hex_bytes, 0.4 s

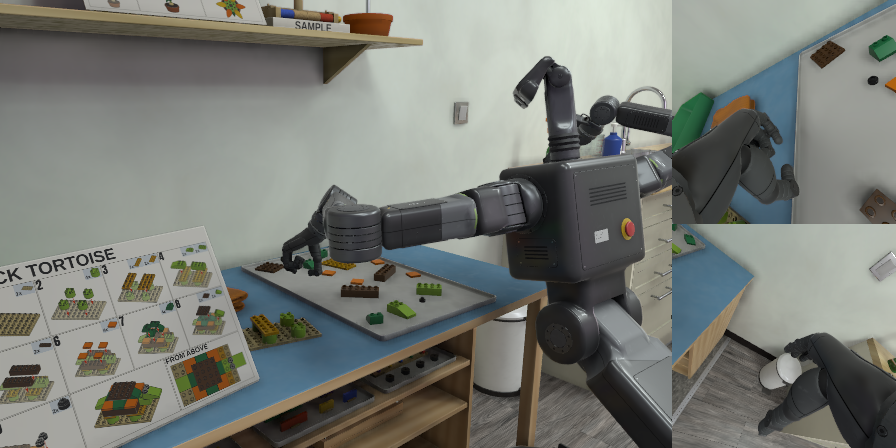R 677 250 1691, 0 100 0, -58 0 81, 96, tips 15 -12 123, 21 106 124, 4 106 125, -13 107 122, -28 104 102. L -84 452 1345, 0 100 0, 91 0 -42, 18, tips 16 -23 106, 17 -70 108, 6 -44 74, -10 -40 66, -22 -39 60. Base. Camera 1254, 0 23 97, 100 0 0

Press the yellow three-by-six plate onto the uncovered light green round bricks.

7FF804802800800800000800800800800800800800800800800800800800800800BE07598017FB817B97CE1800800800800800800800800800800800800800800800800800800
